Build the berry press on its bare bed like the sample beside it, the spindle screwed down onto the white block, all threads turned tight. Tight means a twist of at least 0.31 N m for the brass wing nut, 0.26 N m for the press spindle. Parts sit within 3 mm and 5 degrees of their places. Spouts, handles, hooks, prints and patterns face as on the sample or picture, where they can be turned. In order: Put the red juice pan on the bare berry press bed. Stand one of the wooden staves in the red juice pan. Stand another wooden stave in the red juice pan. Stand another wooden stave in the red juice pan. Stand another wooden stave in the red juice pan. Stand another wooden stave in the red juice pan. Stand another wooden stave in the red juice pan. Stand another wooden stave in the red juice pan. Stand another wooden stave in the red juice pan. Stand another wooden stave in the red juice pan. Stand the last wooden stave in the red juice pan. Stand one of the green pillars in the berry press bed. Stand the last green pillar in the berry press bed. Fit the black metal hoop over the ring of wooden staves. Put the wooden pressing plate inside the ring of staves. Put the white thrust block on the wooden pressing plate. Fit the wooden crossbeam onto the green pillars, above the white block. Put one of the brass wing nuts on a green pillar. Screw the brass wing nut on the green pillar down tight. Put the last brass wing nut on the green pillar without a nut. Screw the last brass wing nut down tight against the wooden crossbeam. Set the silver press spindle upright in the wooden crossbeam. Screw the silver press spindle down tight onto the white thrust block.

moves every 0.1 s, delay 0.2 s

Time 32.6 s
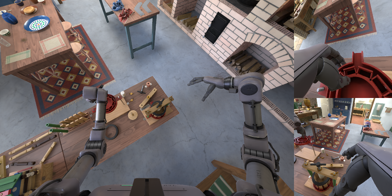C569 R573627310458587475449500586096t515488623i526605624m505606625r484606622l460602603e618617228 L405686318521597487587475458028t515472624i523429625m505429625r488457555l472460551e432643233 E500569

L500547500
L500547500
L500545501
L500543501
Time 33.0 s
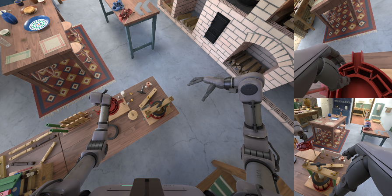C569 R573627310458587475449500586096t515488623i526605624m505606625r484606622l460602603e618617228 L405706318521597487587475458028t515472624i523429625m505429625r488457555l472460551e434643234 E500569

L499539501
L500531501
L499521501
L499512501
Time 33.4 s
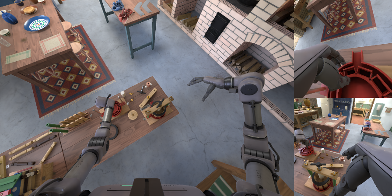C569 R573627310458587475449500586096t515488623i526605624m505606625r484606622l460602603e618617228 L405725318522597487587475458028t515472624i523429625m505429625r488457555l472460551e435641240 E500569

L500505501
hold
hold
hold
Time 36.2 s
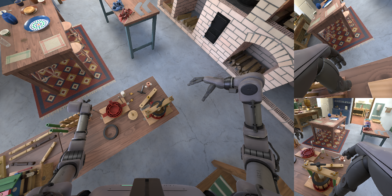C569 R573627311458587475449500586096t515488623i526605624m505606625r484606622l460602603e618617228 L370703311510599492572488432042t515481624i523425625m505425625r489460566l473462559e407639221 E500569

hold
hold
L500501500
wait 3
B497497501
B488490502
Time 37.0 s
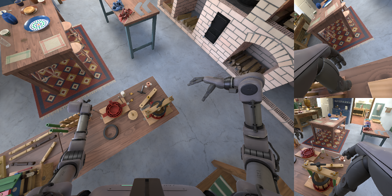C569 R573627311458587475449500586096t515488623i526605624m505606625r484606622l460602603e618617228 L370704311510599492572488432042t515481624i523425625m505425625r489460566l473462559e408639221 E500569

B479484504
L502502496500500500500 B477482504
L500500499 B484488503
hold
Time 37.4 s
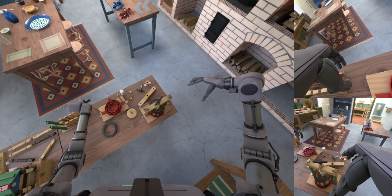C568 R573631309458587474448501585096t515488623i526605624m505606625r484606622l460602603e619621228 L370708307510599492573488433042t515481624i523425625m505425625r489460566l473462559e409643217 E500569

hold
hold
hold
hold
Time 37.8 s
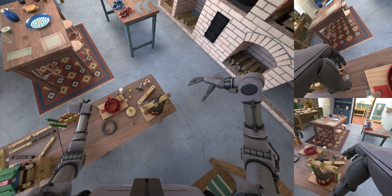C568 R572630313458587475449500586096t515488623i526605624m505606625r484606622l460602603e617620231 L369706314509599493573488432042t515481624i523425625m505425625r489460566l473462559e406642223 E500569

hold
hold
hold
L491499498501502501500t500498500i500503500m500504500
L479497496501504501500t500496500i500505500m500505500
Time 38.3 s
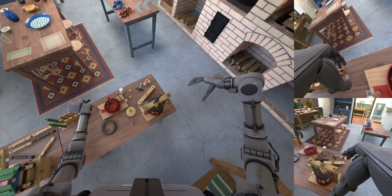C568 R572630313458587475449500586096t515488623i526605624m505606625r484606622l460602603e617620231 L369706314509599492573488432042t515481624i523425625m505425625r489460566l473462559e407642223 E500569

L465495493502508502500m500505500
L455494492504511503500t500496500i500504500m500503500
L448494489505513504500t500500501i500501500m500501500
L447494489505513504500t501492499i500505499m500505499r500500499l500500499
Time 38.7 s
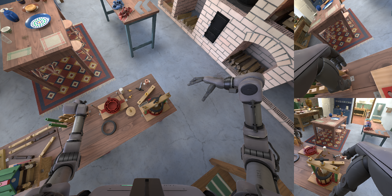C568 R572630313458587475449500586096t515488623i526605624m505606625r484606622l460602603e617620231 L358705312506600494566491426034t515478624i523429625m505430625r489460566l473462559e397638220 E500569

L455499491504511504500t500500501i500501500m500501500r500499500l500500501
L468505494503508503500t500496500i500502500m500502500l500500501
L483511496502505502500t500502500i500498500m500498500l500500501
L493514499501503501500i500499500
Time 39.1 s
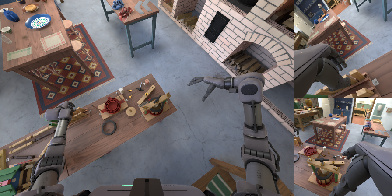C568 R572630313458587475449500586096t515488623i526605624m505606625r484606622l460602603e617620231 L337704308501600500552500415027t515475624i522432625m505433625r489460566l473463559e387631220 E500569

L499511499r500501500
hold
hold
hold
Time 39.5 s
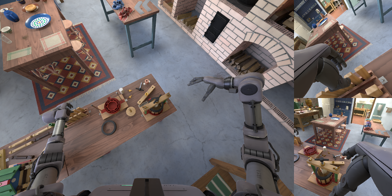C568 R572630313458587475449500586096t515488623i526605624m505606625r484606622l460602603e617620231 L334709307500600501549501413029t515475624i522431625m505431625r489460566l473462560e388631223 E500569

L498505500499499500500t500499500i500501500m500501500
L497509500t500496500i500504500m500504500
L498511501
L499512500t500496500i500504500m500504500
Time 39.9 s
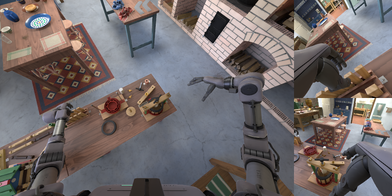C568 R572630313458587475449500586096t515488623i526605624m505606625r484606622l460602603e617620231 L333710307500600500549500413029t515475624i522432625m505432625r489460566l473462560e389631225 E500569

L500512500t500496500i500504500m500504500
L500510500i500504500m500504500
L500507500t500497500i500504500m500504500
L500505500t500497500i500504500m500504500
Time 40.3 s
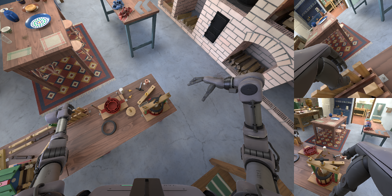C568 R572630313458587475449500586096t515488623i526605624m505606625r484606622l460602603e617620231 L333715307500600500549500413018t515470624i522437625m505437625r489460566l473462560e392631230 E500569

Lt500496500i500505500m500504500
Li500505500m500504500
Lt500496500i500505500m500504500
Lt499500500i500501500m500500501
